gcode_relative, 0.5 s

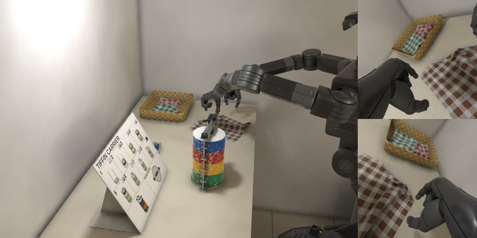R 644 -126 101, 1 6 -100, 100 -1 1, 27, tips 15 17 125, 15 75 126, 6 43 74, -10 41 66, -21 39 60. L 645 83 138, 3 -6 -100, -99 16 -4, 36, tips 15 -12 125, 15 -82 125, 6 -44 74, -10 -40 66, -22 -39 59. Base. Camera -273 1585 954, 54 -72 -44, -80 -60 0

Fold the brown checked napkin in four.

T1 G91 G1 X1.6 Y7.9 Z-57.1 A-0.1 B0.9 C-6.1 S24.9
T1 M100 (thumb) 0.1 0.1 0.0
T1 M100 (index) 0.1 0.0 0.0
T1 M100 (middle) 0.3 -0.4 1.2
T1 M100 (little) -0.2 0.1 -1.0
T2 G91 G1 X0.2 Y0.4 Z-0.2 A0.0 B0.0 C0.0 S36.1
